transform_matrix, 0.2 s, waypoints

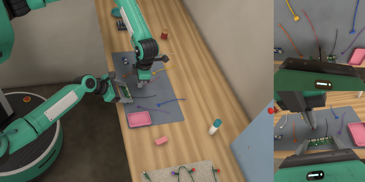R 613 292 16, 52 66 -54, 78 -62 0, 85. L 640 358 29, -1 -2 -100, 62 -79 0, 5. Camera 921 -279 870, -25 56 -79, 84 53 10
right matrix: 0.333 0.783 0.525 0.613 0.420 -0.621 0.661 0.292 0.844 0.000 -0.536 0.016; gripper: 0.085
left matrix: 0.786 0.618 -0.014 0.640 0.618 -0.786 -0.016 0.358 -0.021 0.005 -1.000 0.029; gripper: 0.005

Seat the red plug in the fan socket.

right matrix: 0.344 0.782 0.519 0.614 0.429 -0.623 0.654 0.292 0.835 -0.002 -0.550 0.007
left matrix: 0.695 0.719 -0.013 0.638 0.719 -0.695 -0.015 0.337 -0.020 0.001 -1.000 0.022; gripper: 0.004
